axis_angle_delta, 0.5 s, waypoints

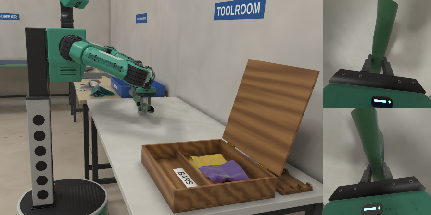R 497 -172 920, 0 0 -100, -100 2 0, 31. L 514 173 922, 0 0 -100, 100 0 0, 31. Base. Camera 34 -1947 1378, 30 92 -24, 95 -29 4

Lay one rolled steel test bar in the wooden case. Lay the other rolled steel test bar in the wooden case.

right position: -2.2 2.6 10.6; rotation: 0.23 -0.11 0.97 0.9; gripper: 2.2
left position: -1.3 1.5 12.0; gripper: 2.1
base: 0.0 0.0 0.0
